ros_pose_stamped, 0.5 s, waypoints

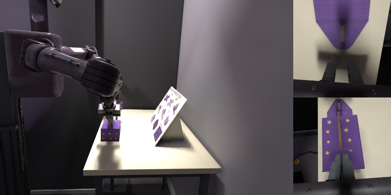R 370 -21 113, 15 55 -82, 96 -27 0, 3. L 445 248 33, 1 5 -100, -93 36 1, 21. Base. Camera 197 -996 471, 35 91 -22, 94 -35 5
right_pose: {position: {x: 0.3702, y: -0.0211, z: 0.1131}, orientation: {x: -0.759, y: -0.578, z: -0.238, w: 0.182}}
right_gripper: {position: 0.0030}
left_pose: {position: {x: 0.4448, y: 0.2481, z: 0.0331}, orientation: {x: -0.563, y: 0.826, z: 0.018, w: 0.018}}
left_gripper: {position: 0.0205}
base: {forward: 0.0000, left: 0.0000, turn_left: 0.000}

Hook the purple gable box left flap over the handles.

right_pose: {position: {x: 0.3704, y: -0.0208, z: 0.1126}, orientation: {x: -0.759, y: -0.577, z: -0.239, w: 0.182}}
right_gripper: {position: 0.0003}
left_pose: {position: {x: 0.4427, y: 0.2462, z: 0.0131}, orientation: {x: -0.562, y: 0.827, z: 0.017, w: 0.021}}
left_gripper: {position: 0.0115}
base: {forward: 0.0001, left: -0.0001, turn_left: 0.000}
